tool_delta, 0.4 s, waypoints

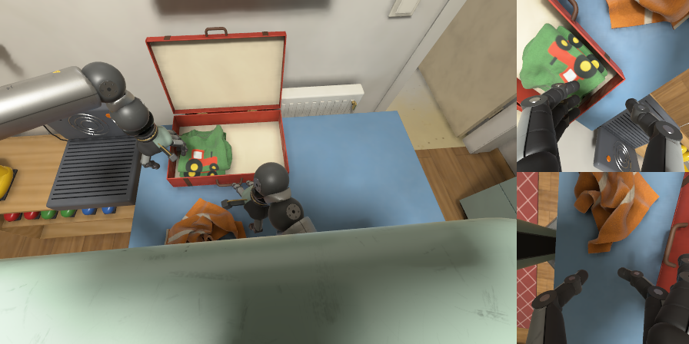R -26 682 186, -23 97 -7, -28 0 96, 44, tips 0 -32 145, 23 102 129, 0 30 146, -23 102 129. L -287 636 364, -1 99 10, -71 6 -70, 68, tips 0 44 145, 23 -42 147, 0 -42 147, -23 -43 146. Base. Head -5 64. Camera 804, 0 90 44, 100 0 0

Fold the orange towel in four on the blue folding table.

R500500500500500500501t500500500i500500500r500500501 L500500500500500500542t500527502i500455493m500476501r500450490 B500500500
